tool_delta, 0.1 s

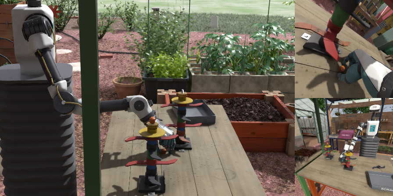R 80 773 1675, 1 100 0, 96 0 -27, 22, tips 16 22 124, 15 73 125, 7 43 68, -10 40 60, -21 40 55. Base. Camera 788, 0 31 95, 100 -1 0

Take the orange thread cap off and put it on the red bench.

R499500487500500502514t499490500i500510500m500500505r500501503l501499504 B500500500
